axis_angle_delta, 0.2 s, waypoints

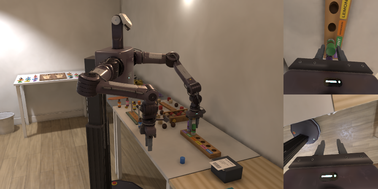R 336 -391 190, 0 0 -100, 43 -90 0, 40. L 552 122 87, 0 0 -100, -82 -57 0, 40. Base. Camera 549 -1466 809, -22 93 -30, 97 23 0

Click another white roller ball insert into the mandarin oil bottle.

right position: 0.0 0.0 0.0
left position: 0.0 0.1 2.5; rotation: 0.01 0.01 1.00 8.0
base: 0.0 0.0 0.0
